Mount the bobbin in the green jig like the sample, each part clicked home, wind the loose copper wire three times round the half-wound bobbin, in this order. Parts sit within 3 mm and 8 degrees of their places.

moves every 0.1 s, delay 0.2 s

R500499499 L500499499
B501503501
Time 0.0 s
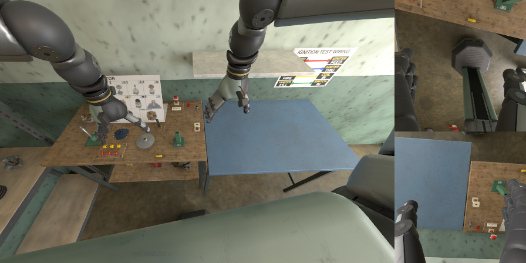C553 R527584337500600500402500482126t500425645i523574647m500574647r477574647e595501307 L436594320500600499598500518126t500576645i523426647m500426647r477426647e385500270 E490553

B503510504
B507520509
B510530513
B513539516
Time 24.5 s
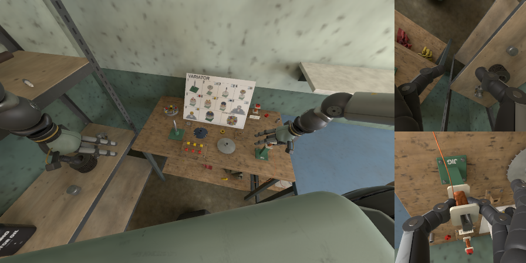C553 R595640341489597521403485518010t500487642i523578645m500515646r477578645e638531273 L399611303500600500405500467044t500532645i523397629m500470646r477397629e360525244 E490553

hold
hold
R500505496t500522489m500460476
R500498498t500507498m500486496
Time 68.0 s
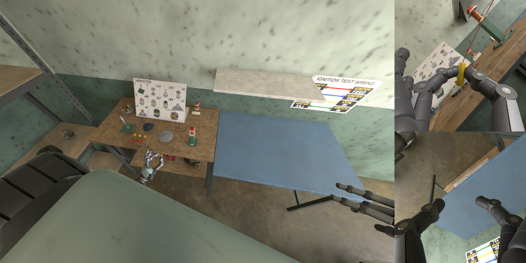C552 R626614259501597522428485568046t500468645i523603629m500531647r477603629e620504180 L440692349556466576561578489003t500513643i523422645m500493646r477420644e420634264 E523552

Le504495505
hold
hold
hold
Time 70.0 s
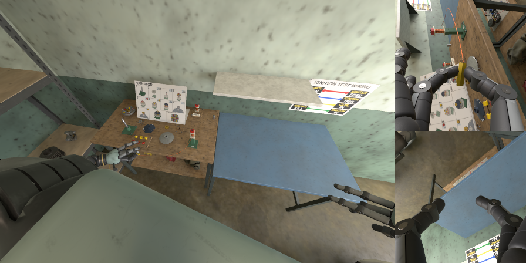C552 R626615259501597522428485568046t500468645i523603629m500531647r477603629e622503180 L409672344584536539465593488003t500513643i523423646m500493646r477423645e367578277 E523552

L481495555506502520500
L489495557507501520500
L494496557507500520500
L499495557508500520500
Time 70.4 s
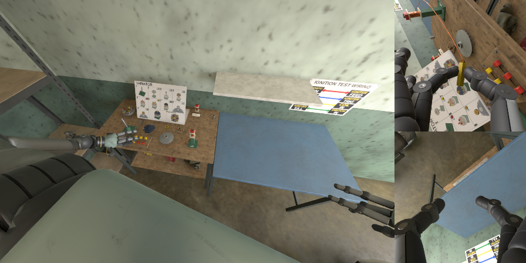C552 R626615259501598522428485568046t500468645i523603629m500531647r477603629e622503180 L398671367572557539439579498003t500513643i523423646m500493646r477423645e368567290 E523552

L503495555509501519500e510520511
L509493557510502520500e514530515
L514494555509503520500e522534520
L519493556510504519500
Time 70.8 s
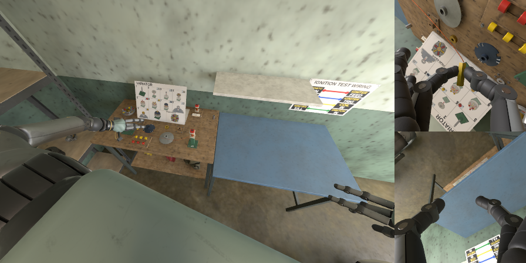C552 R626615259501597522428485568046t500468645i523603629m500531647r477603629e621503180 L398670393555569547419558509003t500513643i523423646m500493646r477423645e371571296 E523552

L524493554510505518500
L528491553511505518500
L532490552512505518500
L536491548511506517500
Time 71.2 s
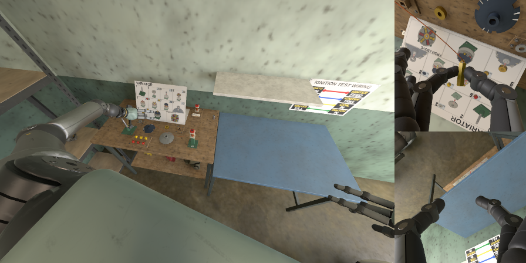C552 R626615259501598522428485568046t500468645i523603629m500531647r477603629e622503180 L407668417538575554408532522003t500513643i523423646m500493646r477423645e382583307 E523552

L540492545511506515500
L547492539510504511500
L551493529507502505500
L556493516505501501500
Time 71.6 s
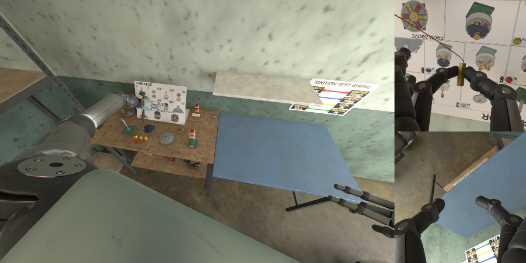C552 R626615258501597522428485568046t500468645i523603629m500531647r477603629e621503179 L423665439527573563406505533003t500513643i523423646m500493646r477423645e398587320 E523552

L559494503504500500500
L561494494
L559494489501500499500
L561495487
